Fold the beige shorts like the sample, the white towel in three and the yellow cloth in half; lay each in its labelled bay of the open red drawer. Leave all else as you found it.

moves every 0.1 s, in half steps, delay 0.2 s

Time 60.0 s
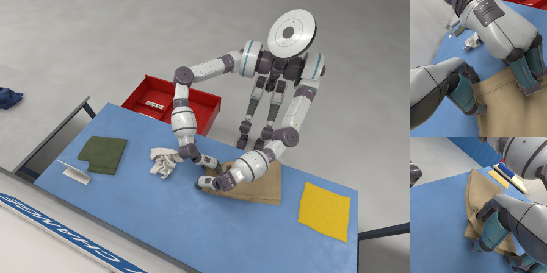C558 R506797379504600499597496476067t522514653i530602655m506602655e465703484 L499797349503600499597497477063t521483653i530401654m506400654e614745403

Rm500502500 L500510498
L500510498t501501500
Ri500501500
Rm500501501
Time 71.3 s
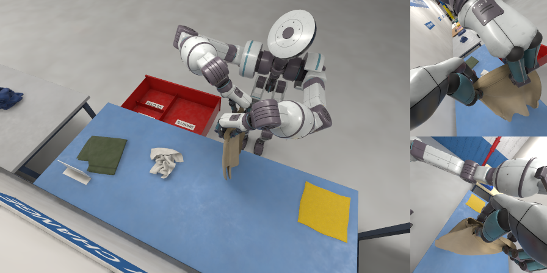C558 R536680396499600499590500457001t520552651i529573654m505574653e472652505 L524680368500600500590500457000t524447650i530425655m505428652e628689394

hold
hold
hold
hold
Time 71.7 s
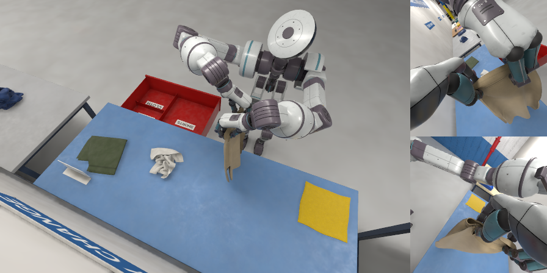C558 R536680396499600499590500457001t520552651i529573654m505574653e472652505 L524680368500600500590500457000t524447650i530425655m505428652e628689394

hold
hold
hold
hold
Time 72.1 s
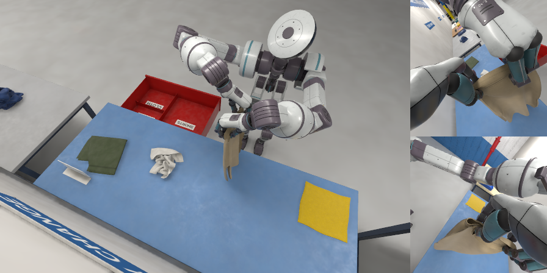C558 R536680396499600499590500457001t520552651i529573654m505574653e472652505 L524680368500600500590500457000t524447650i530425655m505428653e628689394

hold
hold
hold
hold
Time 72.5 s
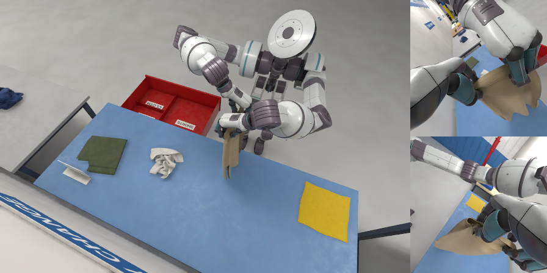C558 R536680396499600499590500457001t520552651i529573654m505574653e472652505 L524680368500600500590500457000t524447650i530425655m505428652e628689394

hold
hold
B496497500
B489492500
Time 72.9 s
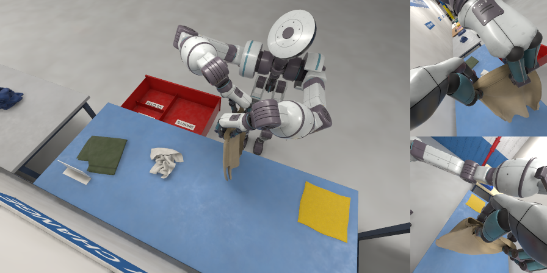C558 R536680396499600499590500457001t520552651i529573654m505574653e472652505 L524680368500600500590500457000t524447650i530425655m505428652e628689394

B481486500
L498494510 B473481500
B466476499
B461472499
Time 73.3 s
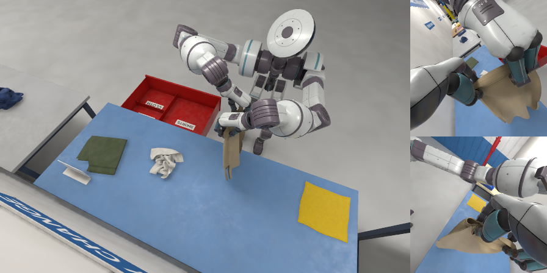C558 R536681399499600500590501457001t520552651i529573654m505574653e471652509 L523681371500600500590500457000t524447650i530425655m505428652e627689398

B457468500
B453466500
B449464500
B447462499
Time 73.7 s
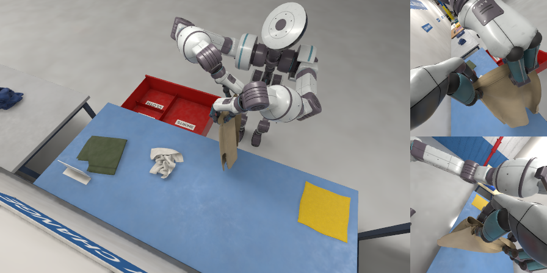C558 R530680419499600500590500457001t520552651i529573654m505574653e466652528 L518680391500600500590500456000t524447650i530425655m505428652e622689417

R502496504500502500500 B447462500
B448462500
B449464499
B452466499
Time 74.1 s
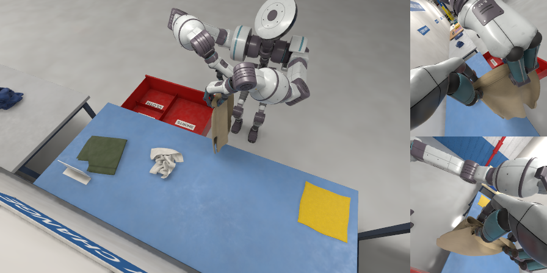C558 R522680449499600500590500456001t520552651i529573654m505573653e458652561 L510680421500600500590500456000t524447650i530425655m505428652e613689449

R500500498 B456469500
B461472500
B467476500
B473480499
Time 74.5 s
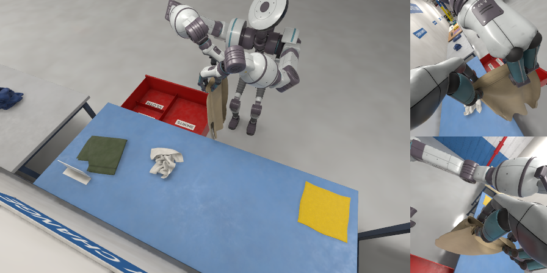C558 R516680472499600500590500456001t520552651i529573654m505573653e452652583 L504680445500600499590500456000t524447650i530425655m505428652e607689472

B480485500
B488491500
hold
B499498500
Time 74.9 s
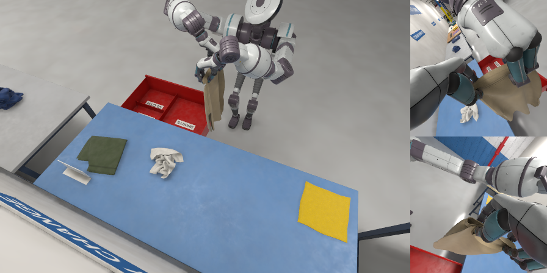C558 R513680485499600499590500456001t520552651i529573654m505573653e449652594 L500680458500600499590500456000t524447650i530425655m505428652e604689483

B500496500
B499492500
B499489500
B498485500
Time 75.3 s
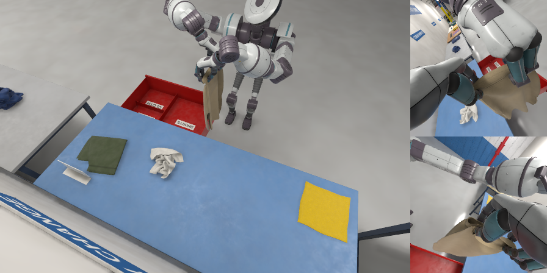C558 R513680485499600500590501456001t520552651i529573654m505574653e448652595 L500680457500600500590500456000t524447650i530425655m505428652e604689483

B498482500
B497479500
B497477500
B497474500
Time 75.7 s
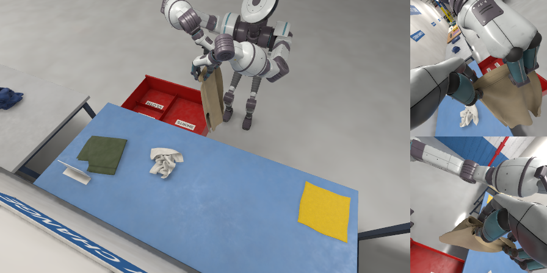C558 R507680488499600500590501456001t520552651i529573654m505573653e443652597 L495680461500600500590500456000t524447650i530425655m505428652e598689486

B497471500
B497469500
B497467500
B496466500
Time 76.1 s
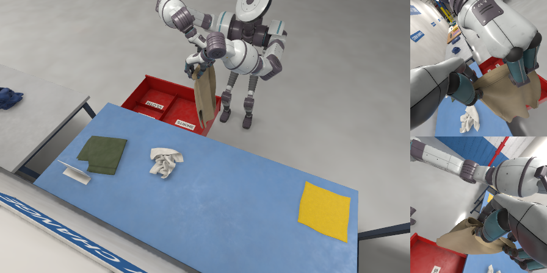C558 R498680493499600500590501456001t520552651i529573654m505574653e434652602 L485680465500600500590500456000t524447650i530425655m505428652e589689491

B496464500
B496462500
B496461500
B495460500
